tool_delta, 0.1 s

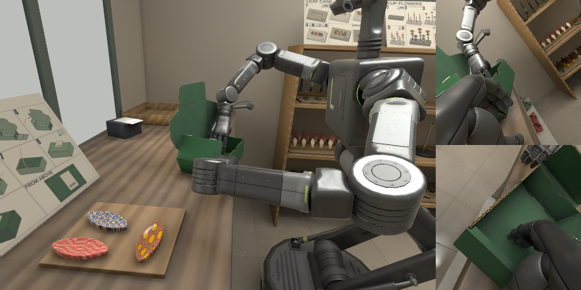R 36 364 915, -1 99 12, -20 12 -97, 93, tips 15 -7 124, 21 101 125, 4 101 125, -13 102 122, -28 100 105. L 51 354 624, 13 87 48, -20 50 -84, 44, tips 15 -17 124, 21 -76 125, 4 -77 125, -12 -77 122, -27 -78 109. Base. Camera 1167, 1 35 94, 100 -4 0

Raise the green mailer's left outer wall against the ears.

R501499509502501499498t500501500m501497501r500500500l500501499 L499507497501501503500t500500500i500500500m500501499r500499500l500500500 B500500500
